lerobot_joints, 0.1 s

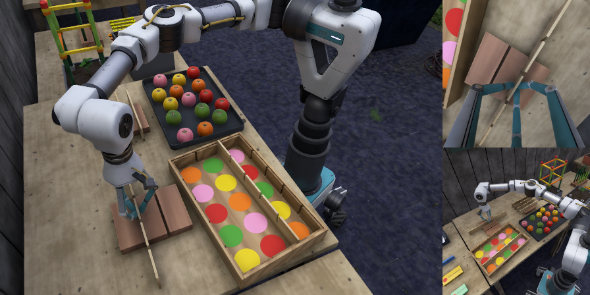R joints 104 15 -100 46 -81 87 -128, 737 -65 51, 0 0 -100, 93 -37 0, 1, tips 0 -10 199, 5 4 198, -3 3 199. Torso joints 240. Base. Camera 908 401 736, -50 -50 -71, -71 70 1
{"j1.pos": 103.5, "j2.pos": 15.1, "j3.pos": -100.2, "j4.pos": 46.0, "j5.pos": -80.7, "j6.pos": 87.0, "j7.pos": -128.2, "grip.pos": 1, "thumb_x.pos": 0.0, "thumb_y.pos": -10.2, "thumb_z.pos": 198.9, "index_x.pos": 5.4, "index_y.pos": 3.6, "index_z.pos": 198.1, "middle_x.pos": -3.5, "middle_y.pos": 3.3, "middle_z.pos": 198.7, "t1.pos": 240.4, "forward.pos": 0.0, "left.pos": 0.0, "turn_left.pos": 0.0}

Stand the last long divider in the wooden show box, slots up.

{"j1.pos": 104.6, "j2.pos": 15.0, "j3.pos": -99.8, "j4.pos": 45.9, "j5.pos": -80.3, "j6.pos": 88.2, "j7.pos": -128.2, "grip.pos": 6, "thumb_x.pos": 0.0, "thumb_y.pos": 5.8, "thumb_z.pos": 192.9, "index_x.pos": -12.6, "index_y.pos": -7.4, "index_z.pos": 190.1, "middle_x.pos": 14.6, "middle_y.pos": -7.7, "middle_z.pos": 189.7, "t1.pos": 240.5, "forward.pos": 0.0, "left.pos": 0.2, "turn_left.pos": 0.0}
